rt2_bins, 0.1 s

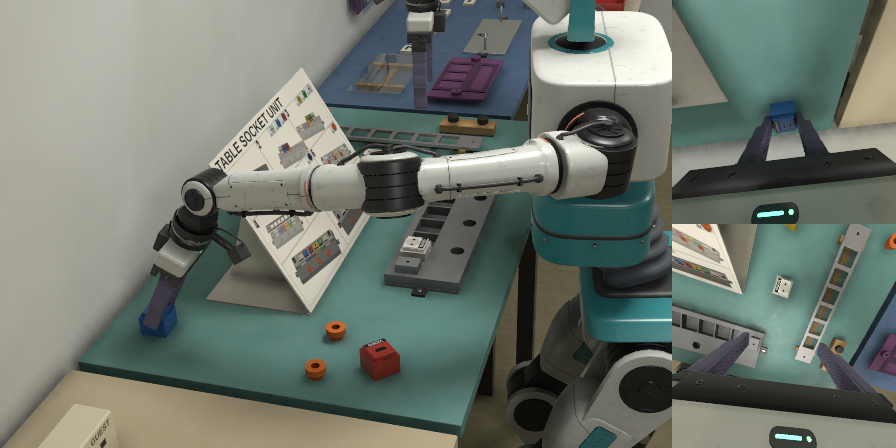R 350 -329 177, 0 0 -100, 0 -100 0, 128. L 733 274 37, 45 -6 -89, 14 99 0, 44. Base. Camera 171 1582 965, 17 -85 -49, -99 -16 -7

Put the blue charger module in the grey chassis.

0 128 128 128 128 128 128 0 128 128 128 128 128 128 187 128 128 128
